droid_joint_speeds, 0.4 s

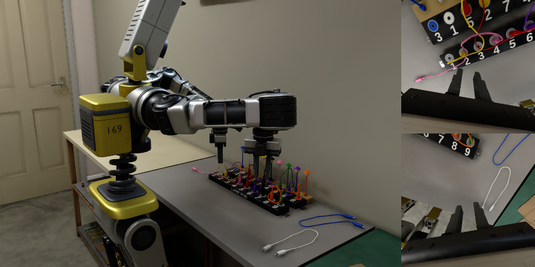R joints 110 66 -118 125 91 -78 21, 353 -262 198, 0 0 -100, 58 -81 0, 25. L joints 98 26 -121 92 96 -61 29, 464 119 116, 2 -1 -100, -56 -83 0, 25. Torso joints 474. Base. Camera -415 -1078 643, 53 81 -27, 84 -55 -1

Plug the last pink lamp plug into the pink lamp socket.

[0.00, 0.00, 0.00, 0.00, 0.00, 0.00, 0.00, 0.77, -0.07, -0.08, -0.02, -0.37, 0.21, -0.49, -0.85, 0.78, -0.001, 0.000, 0.000, 0.000]
